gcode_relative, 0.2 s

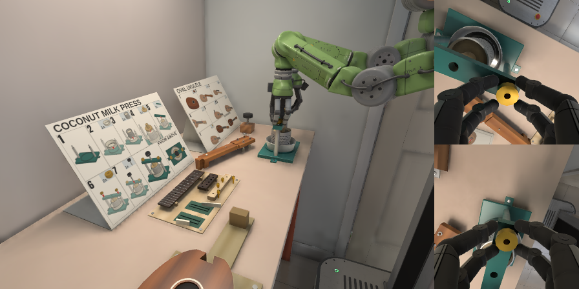R 464 -161 161, 0 0 -100, -96 -27 1, 20, tips 18 -18 147, 18 18 146, -18 18 146, -18 -18 147. L 467 1 161, 1 0 -100, -39 92 0, 20, tips 18 18 147, 18 -18 147, -18 -18 147, -18 18 147. Base. Camera 319 880 440, 38 -84 -40, -91 -41 -1

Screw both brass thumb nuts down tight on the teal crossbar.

T1 G91 G1 X-0.3 Y0.0 Z-0.6 A0.2 B0.0 C23.7 S19.9
T2 G91 G1 X0.7 Y0.2 Z0.6 A0.2 B0.1 C23.8 S20.3
